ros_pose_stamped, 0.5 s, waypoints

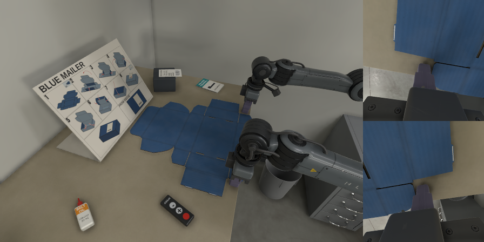R 461 -189 14, 8 0 -100, 2 -100 0, 0. L 453 199 15, 7 0 -100, 3 -100 0, 0. Base. Camera 499 599 582, 24 -71 -66, -94 -33 2
right_pose: {position: {x: 0.4612, y: -0.1895, z: 0.0140}, orientation: {x: 0.999, y: 0.011, z: 0.038, w: 0.001}}
right_gripper: {position: 0.0000}
left_pose: {position: {x: 0.4526, y: 0.1985, z: 0.0153}, orientation: {x: 0.999, y: 0.013, z: 0.033, w: 0.000}}
left_gripper: {position: 0.0000}
base: {forward: 0.0000, left: 0.0000, turn_left: 0.000}

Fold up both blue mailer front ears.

right_pose: {position: {x: 0.4613, y: -0.1790, z: 0.0192}, orientation: {x: 0.999, y: 0.011, z: 0.038, w: 0.001}}
left_pose: {position: {x: 0.4526, y: 0.1878, z: 0.0207}, orientation: {x: 0.999, y: 0.013, z: 0.034, w: 0.001}}
left_gripper: {position: 0.0002}
base: {forward: 0.0000, left: -0.0003, turn_left: 0.000}
